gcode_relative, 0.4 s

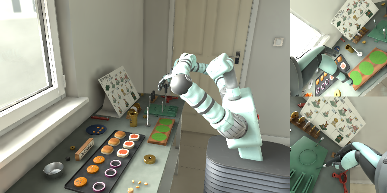R 576 -366 971, 0 0 -100, 98 -20 0, 12, tips 12 26 104, 18 51 105, 4 51 105. L 467 15 1087, 0 0 -100, -100 0 0, 81, tips 13 10 103, 18 -89 104, 3 -90 105. Base. Camera 186 1254 1531, 30 -88 -36, -95 -33 1

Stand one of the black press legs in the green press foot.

T1 G91 G1 X-2.3 Y-1.3 Z-12.2 A0.3 B-1.7 C0.0 S0.2
